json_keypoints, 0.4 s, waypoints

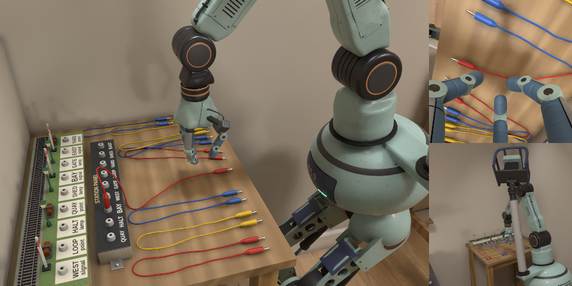R 376 11 82, -1 0 -100, 99 -10 -1, 29, tips 0 -34 147, 15 9 147, -15 9 146. Base. Camera 557 744 612, -24 -80 -55, -96 29 0
{"arm": {"points": [377.3, 11.4, 202.4, 351.4, 14.0, 82.7, 400.6, 8.9, 82.1], "thumb": [0.0, -33.6, 146.8], "index": [14.6, 8.8, 146.6], "middle": [-15.3, 8.7, 146.5]}, "base": [0.0, 0.0, 0.000]}

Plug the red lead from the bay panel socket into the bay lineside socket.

{"arm": {"points": [325.2, -7.3, 179.7, 296.1, -6.6, 60.7, 345.7, -7.2, 58.9], "thumb": [0.0, -33.7, 146.8], "index": [14.7, 9.0, 146.6], "middle": [-15.4, 8.7, 146.4]}, "base": [-0.1, 0.3, 0.000]}
